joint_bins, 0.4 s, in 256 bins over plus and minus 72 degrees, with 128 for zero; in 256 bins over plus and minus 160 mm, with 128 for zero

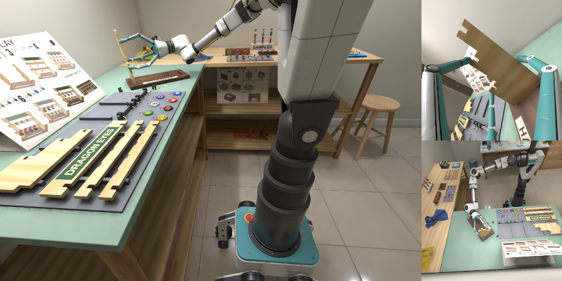R joints 38 81 -66 81 32 44 -142, 670 -501 961, 83 55 -5, 1 -11 -99, 119, tips 0 -61 200, 61 36 200, -57 32 200. Torso joints 304. Base. Camera 176 432 1143, 10 -81 -58, -99 -9 -5

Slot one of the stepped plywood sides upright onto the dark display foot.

127 127 128 127 130 131 126 151 128 128 128 128 128 128 128 128 128 128 128 128 128
